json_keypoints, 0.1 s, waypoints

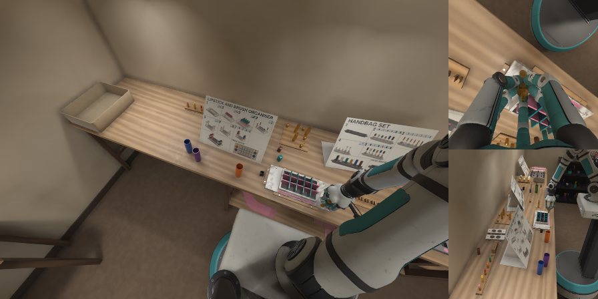R 403 -175 875, 0 0 -100, 32 95 0, 15, tips 0 -16 147, 15 -5 147, 9 12 147, -9 12 147, -15 -4 147. Base. Camera 8 211 1676, 52 20 -83, 36 -93 0
{"arm": {"points": [403.1, -175.8, 994.8, 397.1, -191.8, 874.8, 408.1, -159.1, 874.8], "thumb": [0.0, -16.3, 146.8], "index": [14.8, -5.4, 146.8], "middle": [9.1, 11.6, 146.7], "ring": [-8.6, 12.0, 146.9], "little": [-15.1, -4.4, 147.2]}, "base": [0.0, 0.0, 0.000]}

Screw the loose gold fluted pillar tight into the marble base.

{"arm": {"points": [402.5, -176.3, 995.4, 396.2, -184.6, 875.4, 407.6, -167.0, 875.4], "thumb": [0.0, 1.8, 136.9], "index": [-6.6, 2.5, 132.3], "middle": [-4.7, -6.8, 132.4], "ring": [4.1, -6.7, 131.7], "little": [9.2, 2.2, 131.5]}}
